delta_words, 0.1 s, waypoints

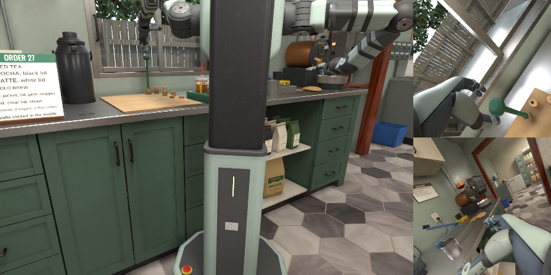R 539 39 1262, -53 18 83, 84 0 54, 81, tips 13 -16 101, 18 94 102, 3 95 103, -11 95 99. L -369 -50 1564, 0 100 1, 40 1 -92, 52, tips 13 -7 104, 20 -72 105, 5 -72 105, -9 -34 55. Base. Camera 1131, 0 30 95, 100 -1 0

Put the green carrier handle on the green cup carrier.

R down 1 tipaway 0 close 1t500500500i500501499m500500500r500500500 L down 25 tipaway 0 open 1t500499500i500501500m500500500r500500499 B500500500
